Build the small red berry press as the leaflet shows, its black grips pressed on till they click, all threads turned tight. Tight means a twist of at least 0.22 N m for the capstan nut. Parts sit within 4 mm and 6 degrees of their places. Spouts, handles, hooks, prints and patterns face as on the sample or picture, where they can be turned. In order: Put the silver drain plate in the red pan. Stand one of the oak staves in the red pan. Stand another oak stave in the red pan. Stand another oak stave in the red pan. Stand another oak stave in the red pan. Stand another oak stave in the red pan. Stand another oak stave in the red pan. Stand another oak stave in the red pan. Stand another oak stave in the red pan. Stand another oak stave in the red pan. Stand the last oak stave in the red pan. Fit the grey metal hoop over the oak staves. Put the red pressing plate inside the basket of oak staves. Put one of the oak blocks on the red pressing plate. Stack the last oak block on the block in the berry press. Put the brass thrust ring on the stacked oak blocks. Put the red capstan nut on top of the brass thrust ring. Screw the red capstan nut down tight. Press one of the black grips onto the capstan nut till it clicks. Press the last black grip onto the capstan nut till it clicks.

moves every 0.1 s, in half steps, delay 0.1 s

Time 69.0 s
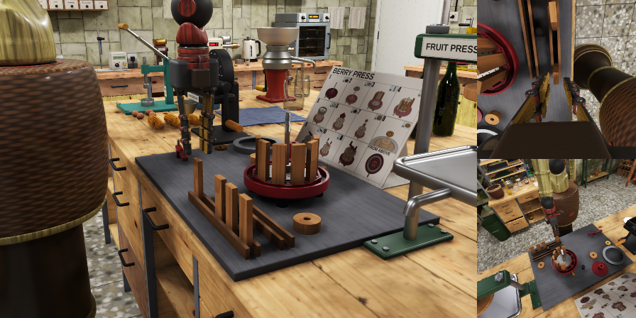C519 R479568471500600500411500455028e444401475

R496528501
R498528500
R496528501
R498522500
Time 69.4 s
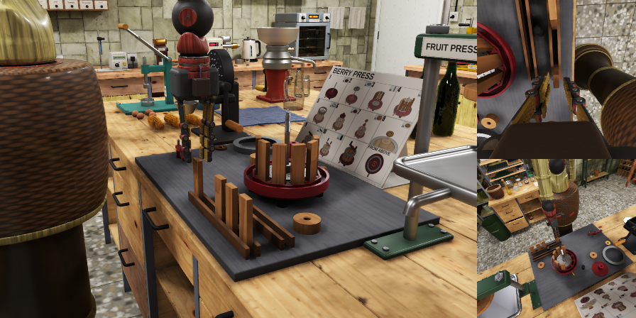C519 R479575471500600500411500455028e449406474

R496512501
hold
hold
R498496500500500500472
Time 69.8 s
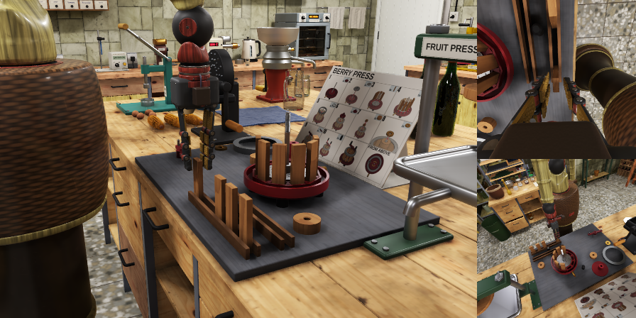C519 R479577471500600500411500455028e450408474

hold
hold
hold
hold
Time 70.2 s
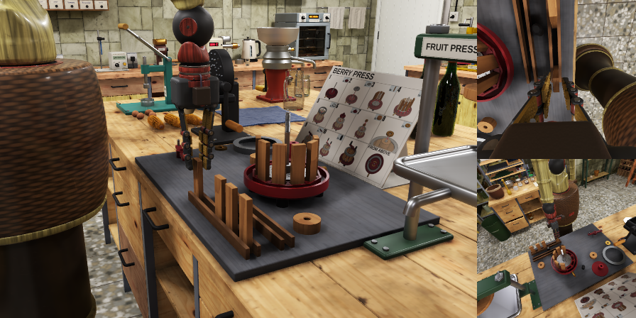C519 R479577471500600500411500455019e450408474

hold
hold
hold
hold
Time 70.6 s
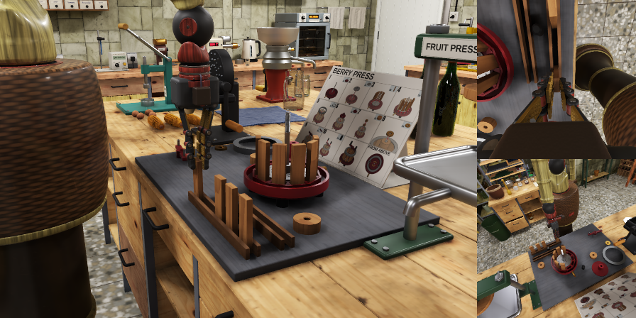C519 R479577471500600500411500455011e450408474

hold
R496488501
R496478501
R498458500
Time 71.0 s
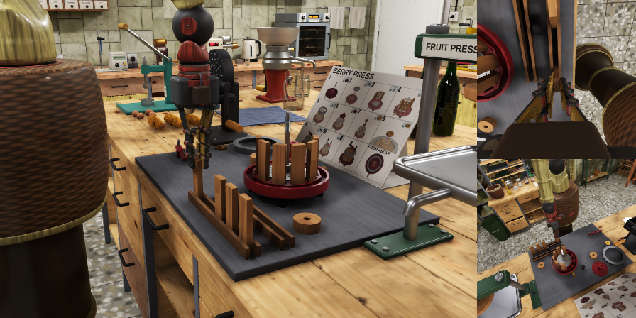C519 R479576471500600500411500455011e450407474

R499442504500504500500
R505426519500514500500
R508424541500528500500
R521438574500544500500
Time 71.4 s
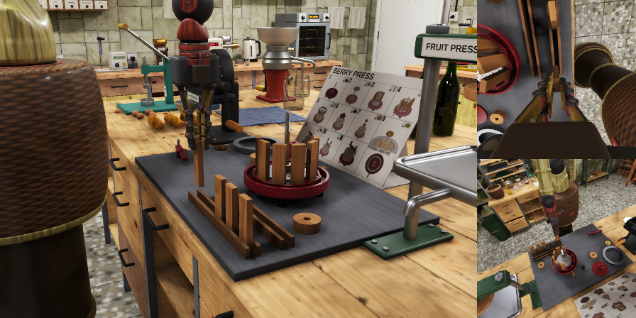C519 R480564473500600500408500461011e442399476

R533458598500556502500
R556474603500566502500
R579482591502572500500
R602490559502574500500
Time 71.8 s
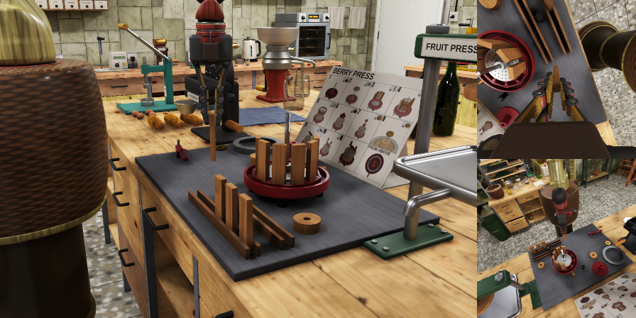C519 R488556492500600499400500500011e439395487

R616498529502570498500
R612510505502564498500
R592520496502556498500
R554530496502542498500
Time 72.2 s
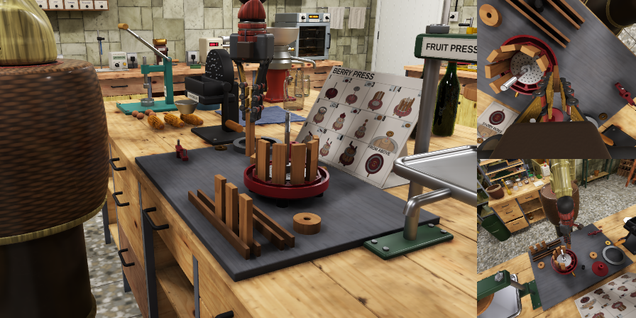C519 R513558497499600500413499549011e452404490

R524532498499530496500
R502520500499516496500
R496506501500506498500
hold
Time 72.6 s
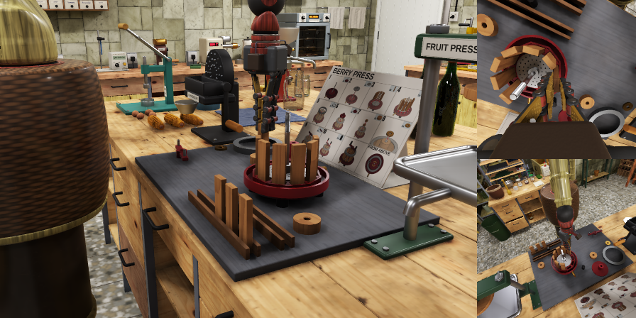C519 R516563497500600500421500561011e456407491

hold
hold
R498498500
R498500502502500500500
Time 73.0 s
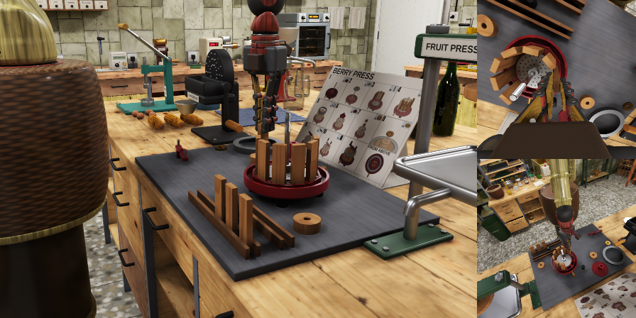C519 R516563497500600500421500561011e456408491

R496504503
R496506501
R496506501
R498506500
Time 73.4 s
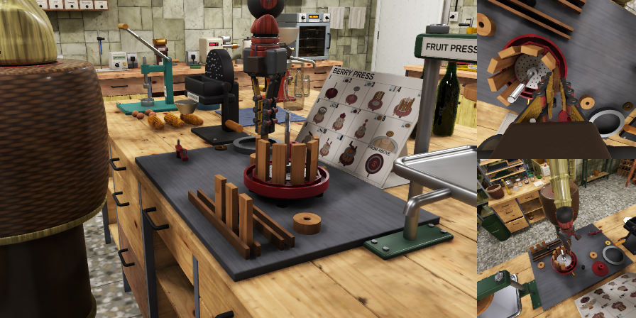C519 R516564497500600501421499561011e457408490

R498508500
R498508500
R496506501
R496506501
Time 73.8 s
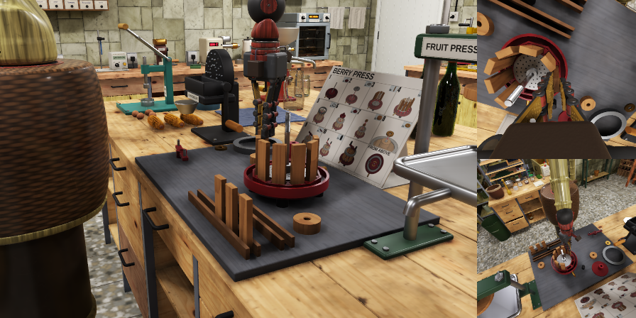C519 R516567497500600501421499561011e458410491

R496506501
R498506500
R498502500500500500514
hold
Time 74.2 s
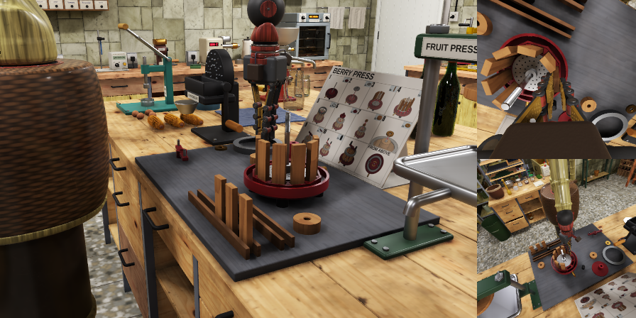C519 R516569497500600501421500561011e459411491

hold
hold
hold
hold
hold
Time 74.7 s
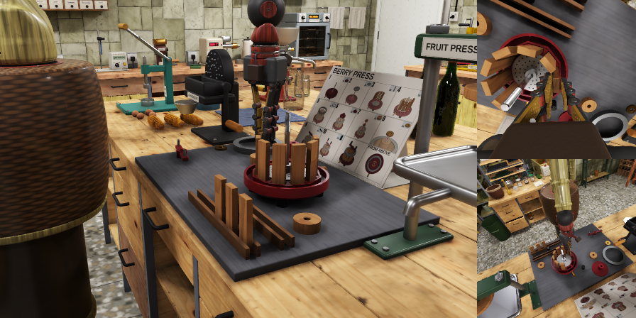C519 R516569497500600501421499561018e459411491

hold
hold
hold
hold
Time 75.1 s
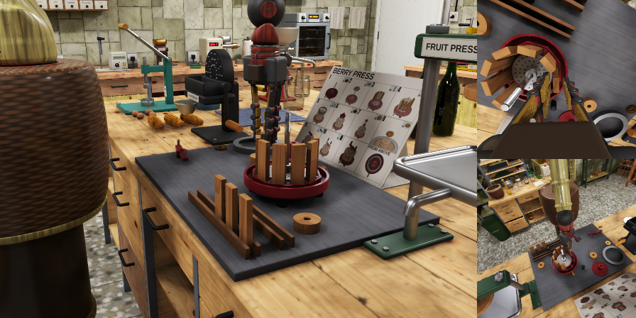C519 R516569497500600501421499561025e459411491

R496474501
R496450499498498500503
R492436485498488500500
R483440468500476500500
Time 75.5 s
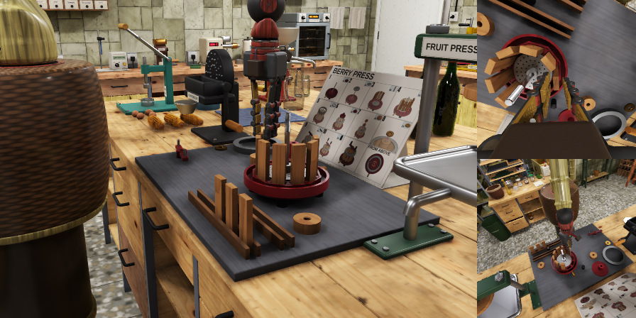C519 R516564497500600500421500561025e457408490

R471456440500464500500
R463470417500452500503
R454484398500444500500
R453488392500442500500
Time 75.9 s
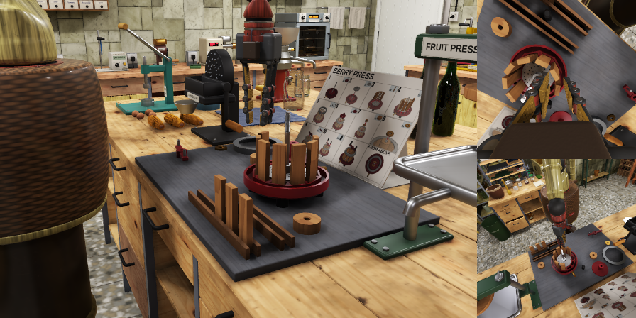C519 R511556486500600500409500541028e450401484

R451500392498440500500
R451510394498438500500
R452522396498438500500
R454530398498440500500
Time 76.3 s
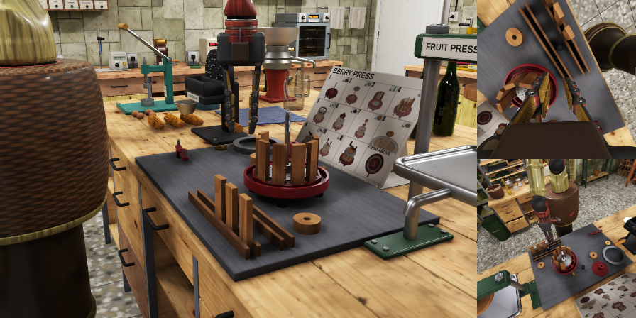C519 R502556464501600501400501500028e445399472

R456540410498444500500
R464544427498448500500
R477540457498460500500
R489534481498474500500
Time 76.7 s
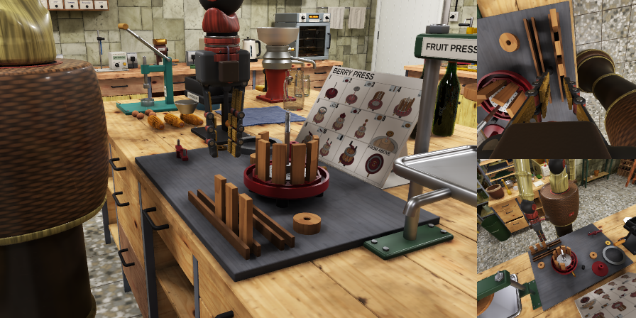C519 R494563446500600501408501461028e445402461

R495520497498486500500
hold
hold
R496496501
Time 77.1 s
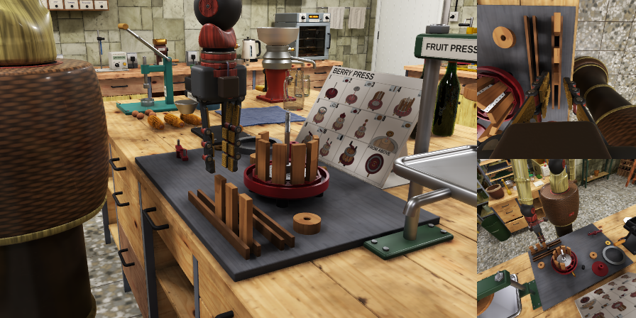C519 R493568443500600500413500450028e448406459

hold
R498502500
R498512500
R496524501500502500500
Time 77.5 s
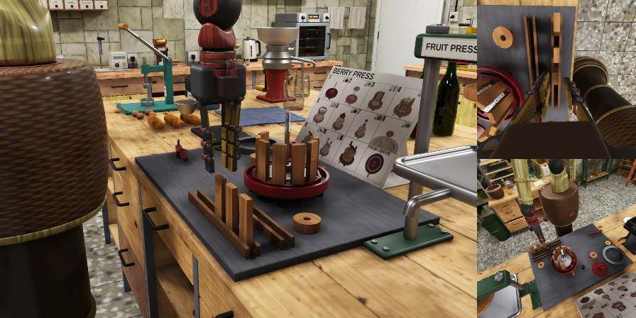C519 R493569443500600500413500450028e448406459

R496530501
R496528501
R496524501
R496516501
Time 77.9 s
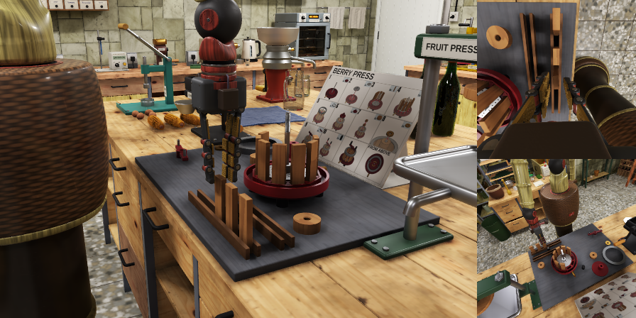C519 R493575443500600500413500451028e451410457

hold
R498500500
R498498500500500500472
hold
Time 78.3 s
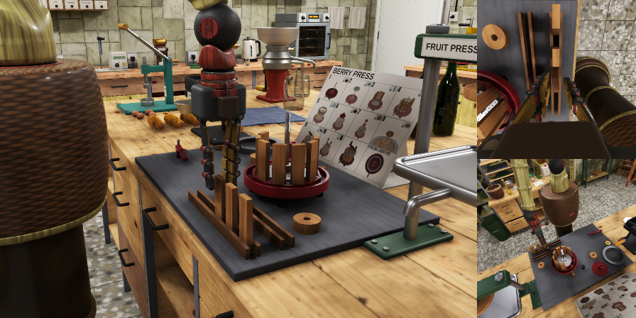C519 R493577443500600500413500451028e453412457

hold
hold
hold
hold
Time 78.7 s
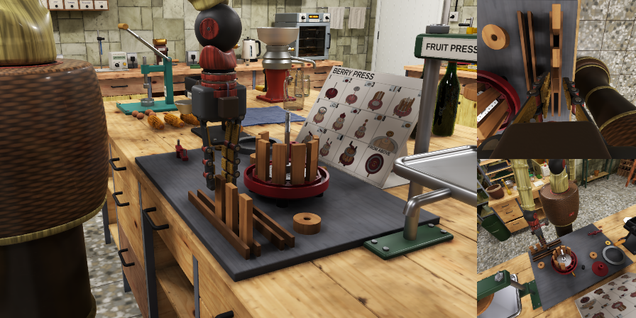C519 R493577443500600500413500451022e453412457

hold
hold
hold
hold
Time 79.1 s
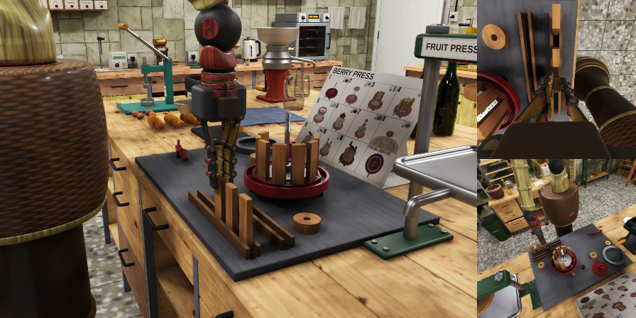C519 R493577443500600500413500451011e453412457

hold
hold
R496488503
R498476502
R498458500
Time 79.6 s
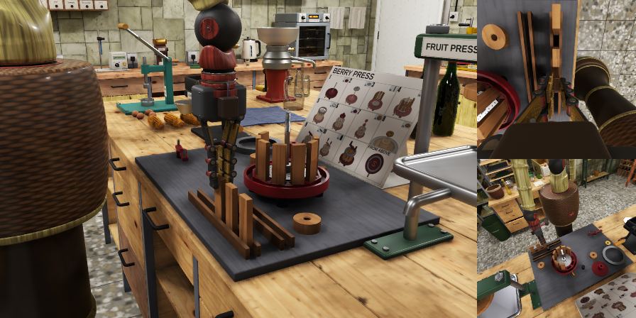C519 R493577443500600500413500451011e453412457

R498438500
R498410500
R501388504
R512378512
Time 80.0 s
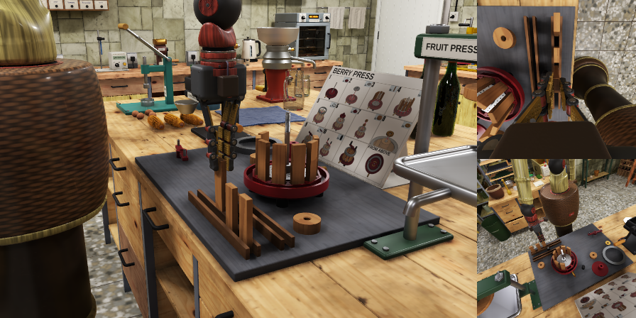C519 R493566443500600500413500451011e446404459

R522382527500498502500
R543398546
R558416564500496500500
R573438578500496500500
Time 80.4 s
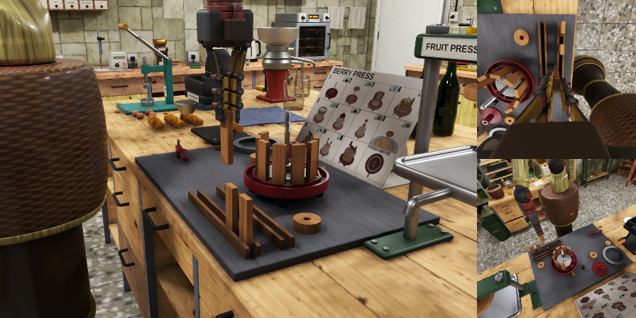C519 R497543448500600500413500450011e435391467

R578450585502496500500
R578458587502496500500
R578458587502496500500
R578460587502496500500
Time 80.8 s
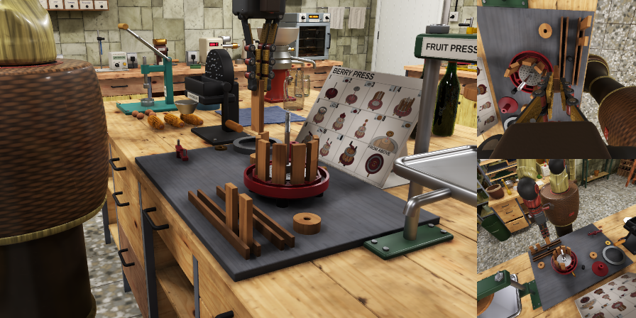C519 R513532465499600499415499448011e438390475

R578460587502496498500
R580464587502496498500
R578474587502496498500
R571504578
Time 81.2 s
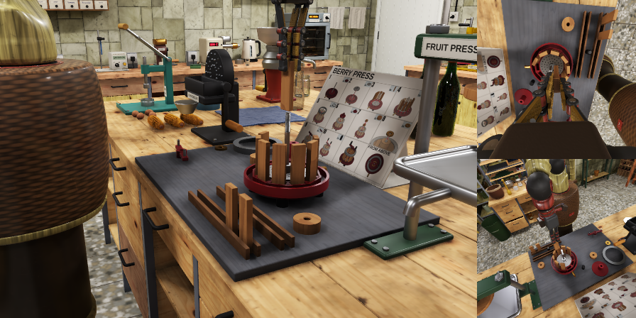C519 R529524482499600500416499445011e445393482

R559538566502498498500
R535572541
R516588522502498498500
R501598506
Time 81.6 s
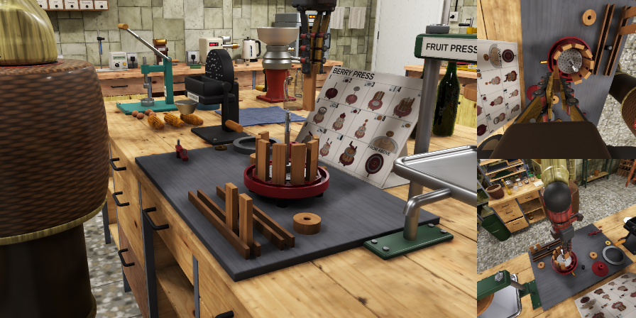C519 R542531496499600500417499444011e456402489

R496598501
R493598497500500498500
R493594497
R496574499
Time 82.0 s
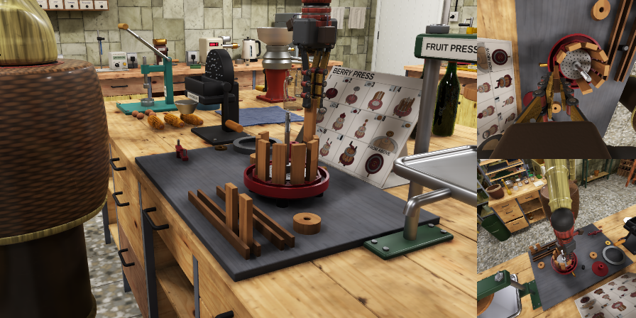C519 R543553497499600500418499443011e466415490

R496548499
R496520499
R494504499
hold
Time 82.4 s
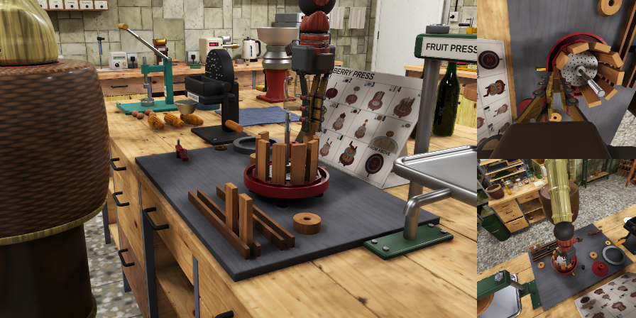C519 R543563497500600500418500443011e468419490

hold
hold
R498500500
R496502501500500502500
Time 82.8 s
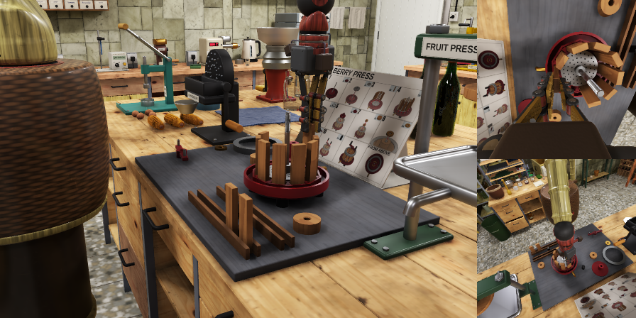C519 R543563497500600500418500443011e468419490

R496504501
R496504501
R496506501
R496508501
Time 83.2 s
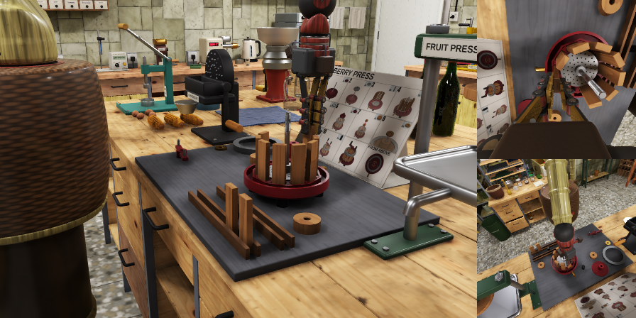C519 R543564497499600500418499443011e469420490

R496508501
R496506501
R496506501
R496506501
